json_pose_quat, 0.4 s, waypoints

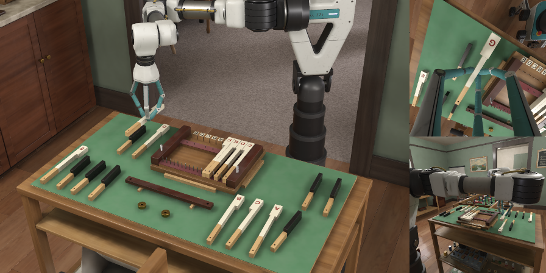R 234 -599 112, -2 -4 -100, 53 85 -4, 6, tips 0 -16 199, 5 4 197, -5 4 197. Base. Camera 1845 -456 1072, -84 2 -54, 4 100 -3
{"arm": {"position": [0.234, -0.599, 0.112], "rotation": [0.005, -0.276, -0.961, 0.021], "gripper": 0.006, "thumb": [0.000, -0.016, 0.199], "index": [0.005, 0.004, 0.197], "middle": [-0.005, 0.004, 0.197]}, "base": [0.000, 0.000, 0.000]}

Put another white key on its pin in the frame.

{"arm": {"position": [0.303, -0.497, 0.112], "rotation": [0.003, -0.276, -0.961, 0.017], "gripper": 0.000, "thumb": [0.000, 0.000, 0.194], "index": [-0.002, -0.008, 0.193], "middle": [0.002, -0.009, 0.192]}, "base": [0.000, -0.001, 0.001]}
